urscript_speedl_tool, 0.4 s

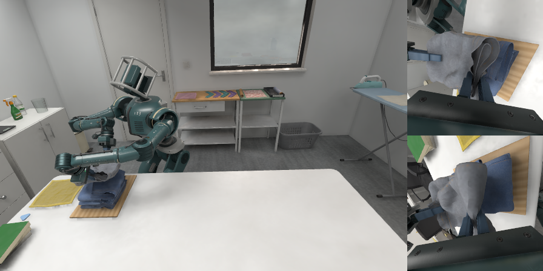R -563 614 933, 0 82 -58, 2 58 82, 9. L -566 614 784, 2 81 58, 0 58 -81, 15. Base. Camera 803, -2 46 89, 100 4 0

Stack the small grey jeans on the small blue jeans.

speedl(in_tool([0.003, 0.012, 0.015, 0.00, 0.00, 0.00]), a=5) # right
rq_move(238) # right
speedl(in_tool([-0.003, 0.012, 0.016, 0.00, 0.00, 0.00]), a=5) # left
rq_move(231) # left
set_base([0.000, 0.000, 0.000])
